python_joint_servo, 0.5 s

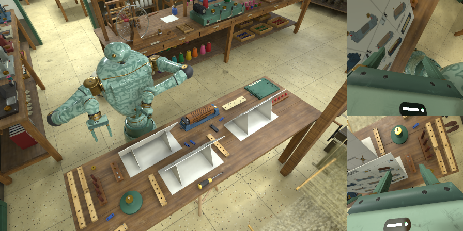R joints 87 65 -53 127 124 -131 -69, 458 -311 347, 45 -8 -89, -15 -99 1, 74. L joints 111 21 -104 123 98 -61 -132, 367 -45 227, 11 -44 -89, -97 -26 1, 101. Torso joints 322. Base. Camera 1287 -265 1279, -60 30 -74, 51 86 -6
right.servo_j([1.513, 1.136, -0.931, 2.215, 2.160, -2.279, -1.213])
right.gripper.move(0.074)
left.servo_j([1.929, 0.363, -1.817, 2.146, 1.706, -1.056, -2.309])
left.gripper.move(0.101)
torso.move(0.322)
base.move(0.000, 0.000, 0.000)

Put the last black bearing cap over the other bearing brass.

left.servo_j([2.074, 0.599, -1.916, 2.285, 1.622, -1.170, -1.769])
